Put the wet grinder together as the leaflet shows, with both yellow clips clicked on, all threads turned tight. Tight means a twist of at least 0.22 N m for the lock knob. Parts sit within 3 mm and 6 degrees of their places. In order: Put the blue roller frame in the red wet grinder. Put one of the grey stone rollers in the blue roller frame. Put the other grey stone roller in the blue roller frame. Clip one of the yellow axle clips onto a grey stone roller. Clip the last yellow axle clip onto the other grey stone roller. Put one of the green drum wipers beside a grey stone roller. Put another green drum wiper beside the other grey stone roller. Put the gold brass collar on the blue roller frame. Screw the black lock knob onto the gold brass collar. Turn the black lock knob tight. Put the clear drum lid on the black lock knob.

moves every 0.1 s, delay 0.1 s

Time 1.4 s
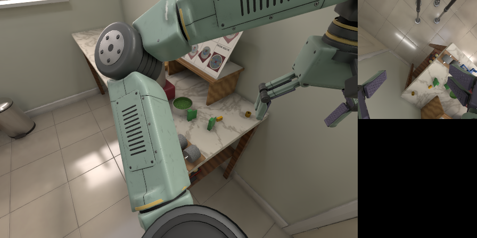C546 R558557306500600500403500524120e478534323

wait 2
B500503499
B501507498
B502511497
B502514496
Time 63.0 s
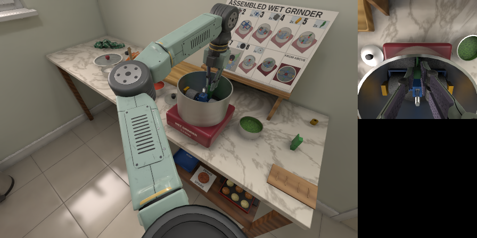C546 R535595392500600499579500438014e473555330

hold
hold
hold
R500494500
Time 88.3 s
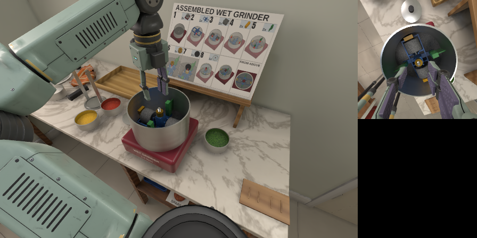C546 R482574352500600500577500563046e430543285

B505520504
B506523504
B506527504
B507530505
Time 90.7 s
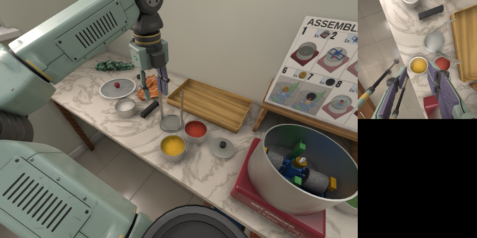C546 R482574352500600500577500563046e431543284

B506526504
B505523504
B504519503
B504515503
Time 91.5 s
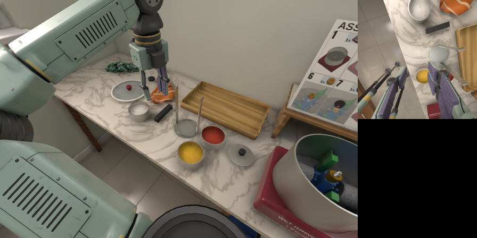C546 R482574352500600500577500563046e430543285

B511510502
B520519504
B528527506
B535533508
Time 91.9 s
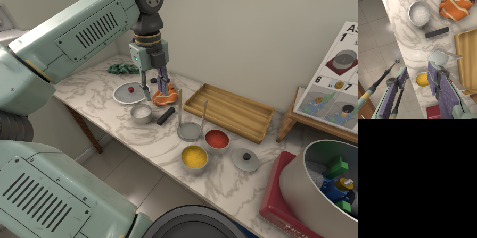C546 R482574352500600501577500563046e430543283

B539537508
B542540508
B544542509
B543540509
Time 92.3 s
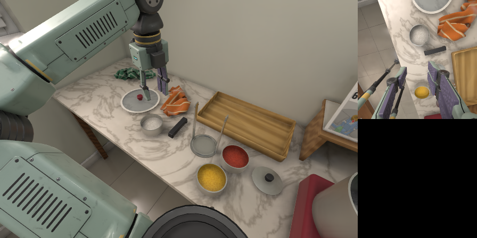C546 R482574352500600500577500563046e431543282

B541538509
B538535508
B533531507
B526525505
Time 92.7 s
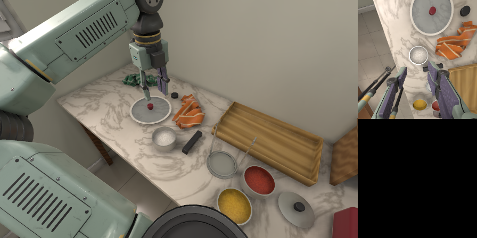C546 R482574352500600500577500563046e431543282

B518517504
B510509502
hold
hold
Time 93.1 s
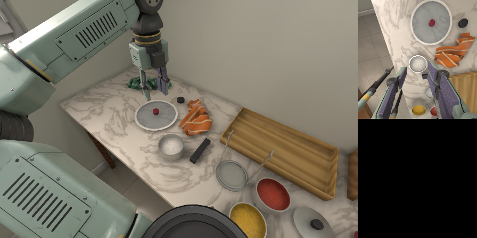C546 R482574352500600500577500563046e430543284

hold
hold
hold
hold
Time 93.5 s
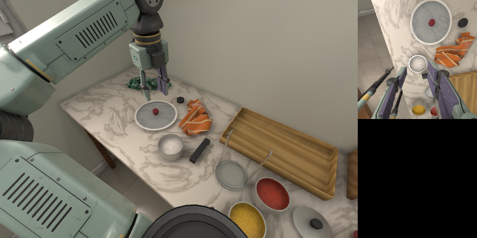C546 R482574352500600500577500563046e429543285

hold
R503506508500501500522
R506513519500503500500
R510523532500505500500
R512530541500507500500
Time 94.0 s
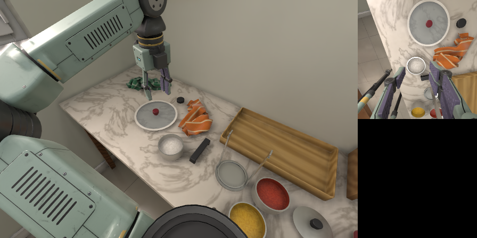C546 R483577357500600500579500561056e430544288

R515535547500508500500
R516537549501508500500
R516539551501508500500
R515537550501508500500
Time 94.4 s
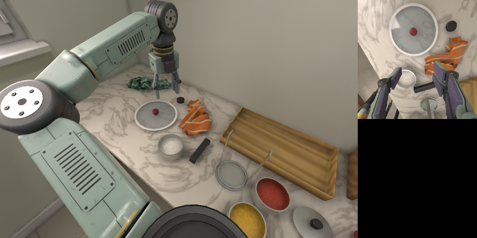C546 R489592376500600499585500552068e438550303

R516538551501508500500
R516539551501508500500
R516539551501508500500
R515538550501508500500
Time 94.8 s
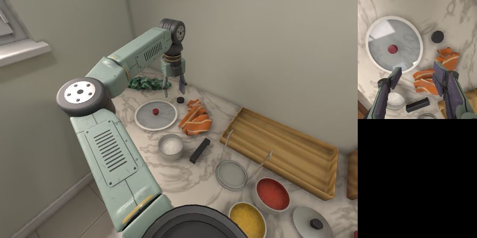C546 R496607397500600499591500542068e450558318

R515536547502508500500
R513532541502507500500
R510525532
R506517522501502500500
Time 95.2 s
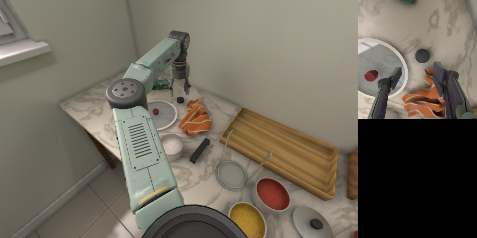C546 R501622415501600499594500533068e468567330

R502507511
R501502504
hold
hold
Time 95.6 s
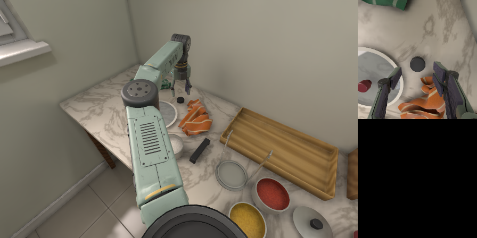C546 R503625419501600500595500532068e475569334

hold
R500507501500500500490
R500515501
R501521500
R501521500
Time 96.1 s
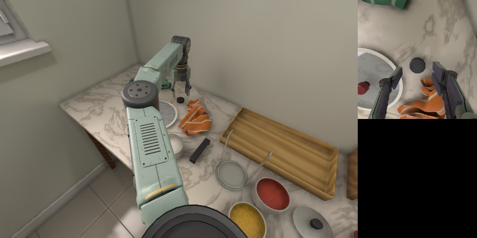C546 R503628419500600500595500532062e475571334

R500517500
R500514500
R500508500
hold
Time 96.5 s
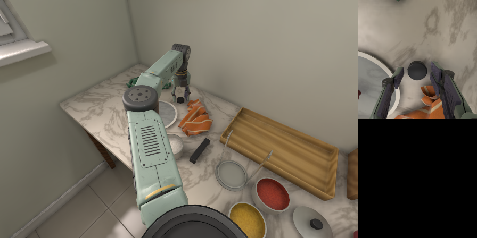C546 R503635419501600500595500532058e474574334

hold
R500500500501500501460
R500500500501500501460
R500500500500500500460
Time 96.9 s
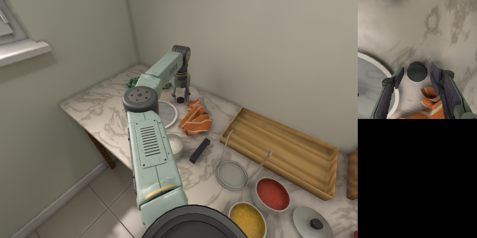C546 R503636419500600500595500532056e474575333

R499499500500500500460
R500500500500500500460
R500500500500500500490
R500500500500500500490
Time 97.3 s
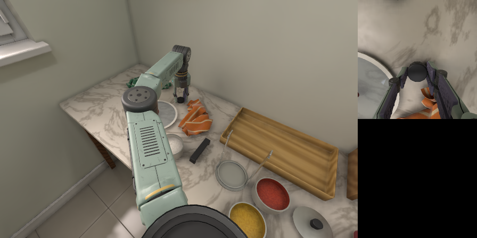C546 R503636419500600501595500532040e474574333

R500500500500500500490
R500498500
R501487500
R503475498
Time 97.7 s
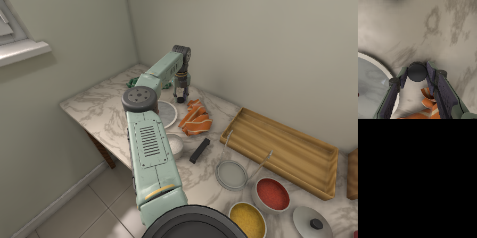C546 R503636419500600500595500532040e474574333

R508464490
R516459480
R525460466
R533465455e478484488
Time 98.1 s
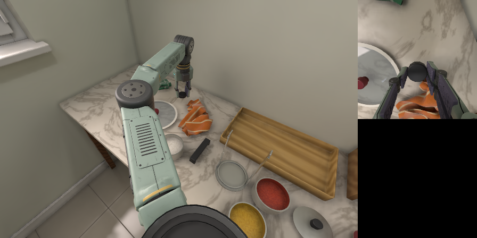C546 R506623415500600501595500532040e471568332

R537471448
R538474446
R540476444
R540477444
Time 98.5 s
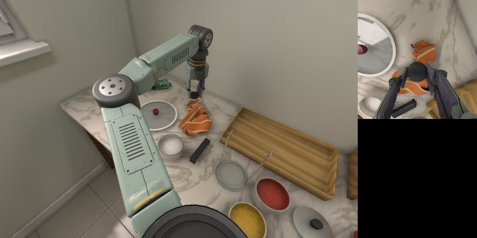C546 R521610395499600502595500532040e462561326

R541478444
R541479444
R541480445
R541481445
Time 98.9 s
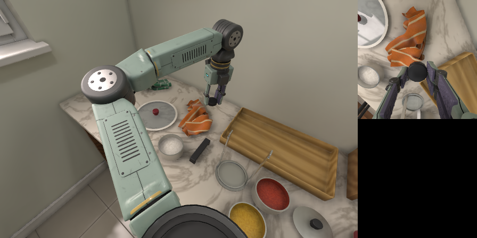C546 R537600372499600501595500532040e462554324

R541481445
R542481444
R544481443
R543483444499499499500
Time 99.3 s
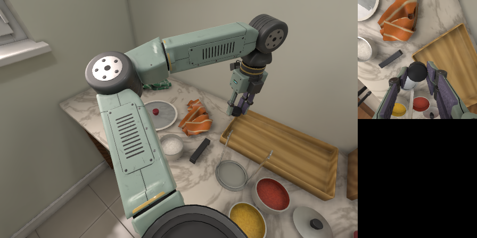C546 R553592350499600501595500532040e468546325

R543484444e534484505
R543485444e540493510
R539487447e542499511
R537489449e542495507
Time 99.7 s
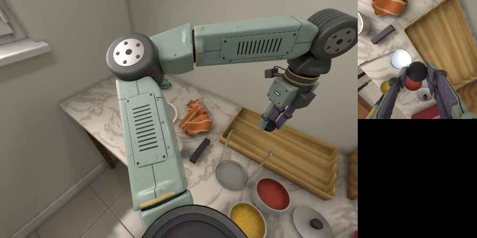C546 R571586327500600501594500533040e482540327

R535490450e544493503
R537489446e551498504
R538490443e555495499
R538491443e559499497
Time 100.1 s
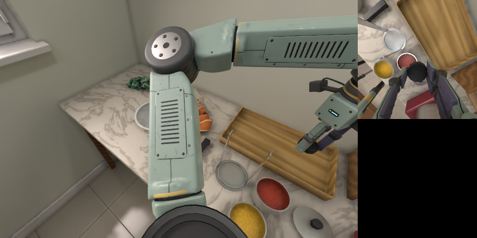C546 R586581305500600501595500533040e501538329

R538491441e561497491
R538493439e560491483
R538494440e558491478
R538494441e562500476
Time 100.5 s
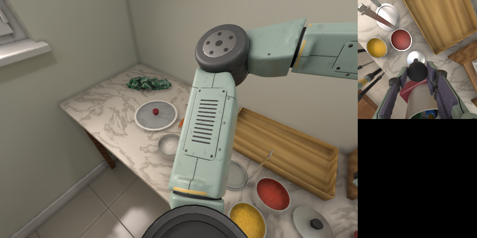C546 R601578281499600501595500533040e525535325

R538496443e559501473
R535499448e549497469
R532502450
R531505452
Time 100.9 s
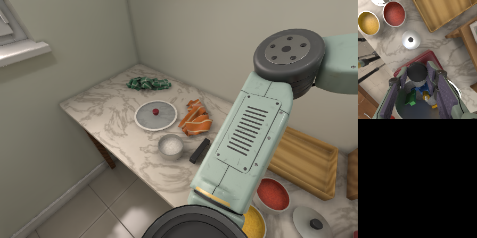C546 R617576257499600500595501533040e549534314

R532509454
R531512454
R525512463
R518509475
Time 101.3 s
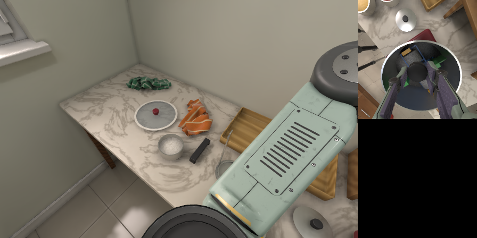C546 R629579237499600500595501533040e566534299

R510504489
hold
R500500501
hold
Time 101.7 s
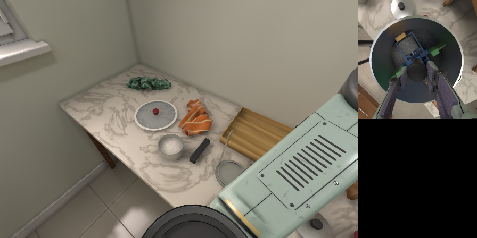C546 R634581230500600500594500533040e571535293

hold
hold
R499506500501500501500
R499511500
R499512499
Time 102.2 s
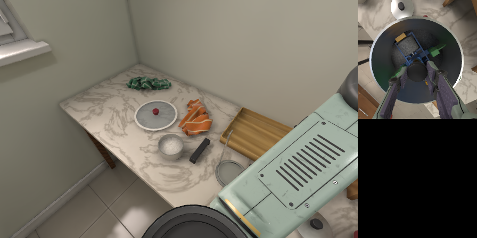C546 R634582231500600501594500533040e571535293

R500510500
R500509500
R500508500
R500505500
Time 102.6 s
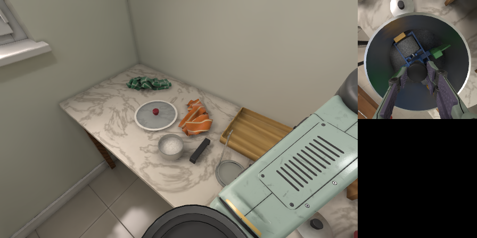C546 R634587230499600501595500533040e571536294

hold
hold
R500502500500515500500e504508502
R500502500500532500500
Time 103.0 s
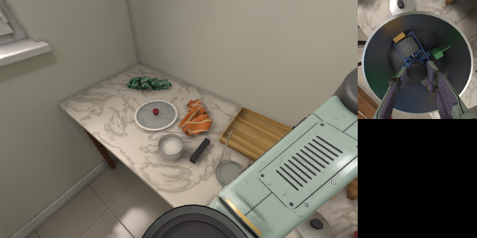C546 R634587230499600501595500531040e571537294

R500502500500546500500
R500502500500555500500
R500502500500561500500
R499502500500560500500
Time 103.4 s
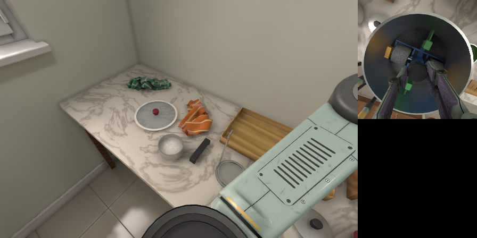C546 R634588231500600501594500465040e573542295

R499502500500561501500e506518503
R499502500500560501500
R499502500500561501500
R499502501500562501500
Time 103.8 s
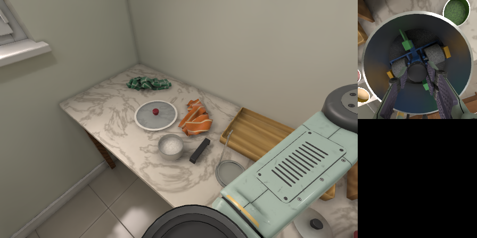C546 R634588231501600501535500406040e575548296

R499502501500561501500e500502501
R500502501500561501500
R500502501500561501500e500500500
R500502501500558501500e499497500
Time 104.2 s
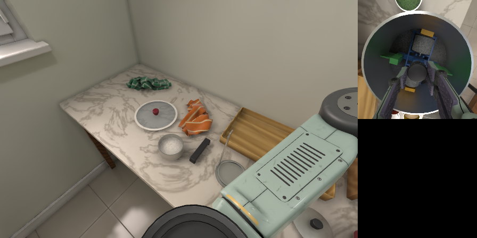C546 R634588231501600500452500412040e576550297

R500502501500544501500
R500502501500530501500
R500502501500522501500
R500502501500521501500
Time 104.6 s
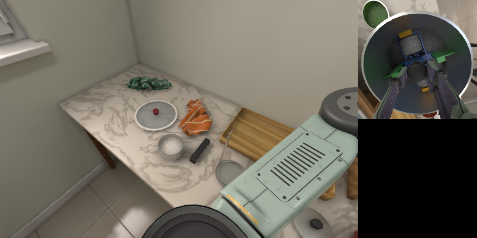C546 R634588231501600499412500452040e576550297

R500502501500521500500
R500502501500523501500e499495499
R500502501500535501500
R500502501500550500500
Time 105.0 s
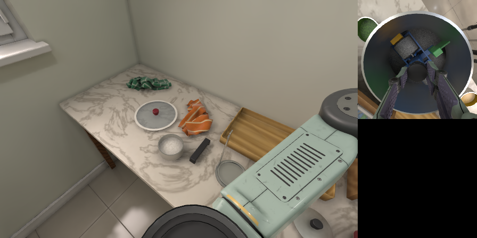C546 R634588231500600499402500482040e576551297

R501502501500559501500e501499498
R501502501500561501500e499494498
R501502501500561500500
R501502501500560500500e501499498
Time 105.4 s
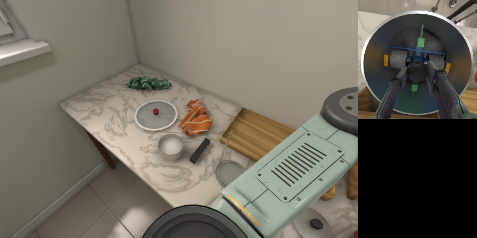C546 R634588231499600499420500560040e576550297

R501502500500561500500
R501502500500561500500
R501502500500560500500e501498498
R501502500500559500500e499494499
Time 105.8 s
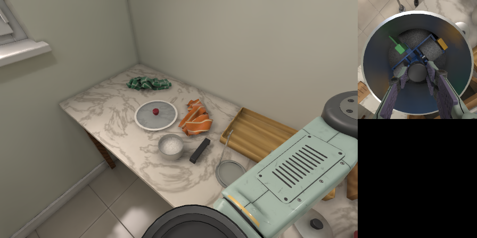C546 R634588231499600500492500600040e577551296

R501502500500553500500
R501502500500543500500
R501502500500526500500
hold
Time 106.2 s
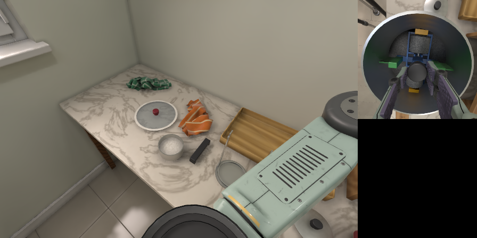C546 R634588231499600501556500583040e577551296

hold
hold
R500500500
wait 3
R501500500500485500510
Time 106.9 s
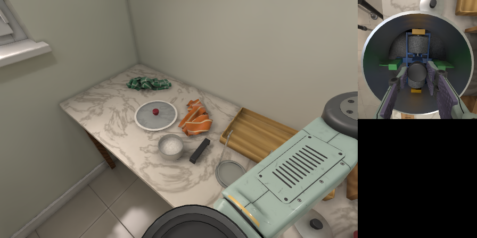C546 R634588231499600501559500580040e577551296

R501501500500468500509
R501501500500452500500
R500501500500444500500
R499499500500441500500
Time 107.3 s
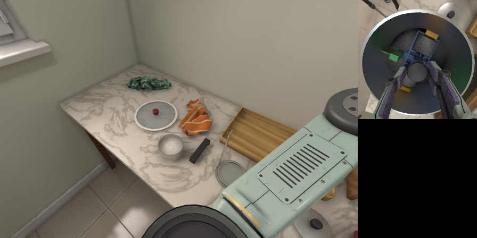C546 R634588230499600500515500599049e576549296

R499500500500439500500
R500500500500440500500
R500500501500440500500
R500499500500440500500e495490500
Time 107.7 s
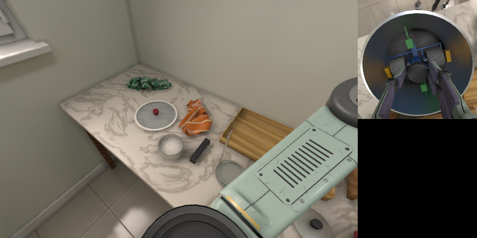C546 R634588230499600499435500576049e574544296

R500500500500439500500e498496500
R500500500500440500500
R500500500501440500500e500501501
R500500500501440500500e500501501
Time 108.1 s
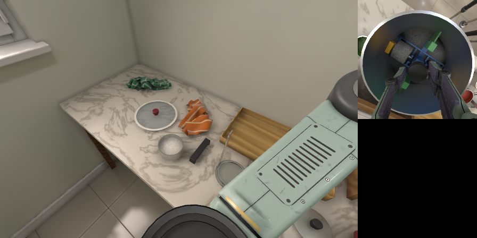C546 R634588231500600499400500499049e572541296

R500501500500440500500e502505501
R500500500500440499500
R500500500500439499500e501503501
R500499500500440500500
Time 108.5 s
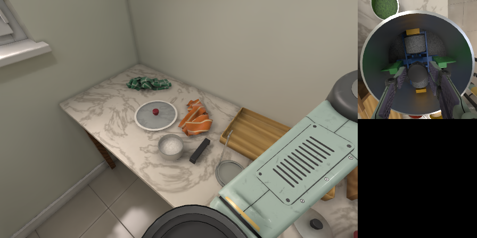C546 R634588230501600500435500424049e572541296

R500501500500440500500e502502499
R500500500501440500500e501501499
R500500500500439500500e501501499
R500500500500440500500e501501499
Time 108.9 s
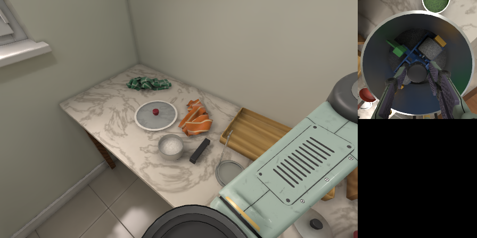C546 R634588231501600501516500401049e573541296

R500500500500440500500
R500500500500441500500e501500499
R500499500501440500500e501500499
R500500500500439500500
